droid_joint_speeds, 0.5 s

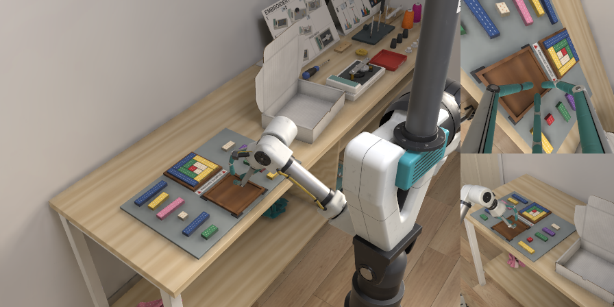R joints 6 -9 -26 119 -17 -92 72, 550 -54 62, 56 6 -83, 51 -81 28, 21, tips 0 -17 199, 15 9 199, -15 9 199. Torso joints 352. Base. Camera -324 711 1094, 59 -50 -63, -68 -73 -6

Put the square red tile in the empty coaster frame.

[0.02, 0.03, 0.08, 0.04, 0.06, -0.04, -0.05, 0.78, 0.000, -0.016, 0.001, 0.015, 0.009, 0.001, -0.014, 0.008, 0.003, 0.000, 0.000, 0.000, 0.000]
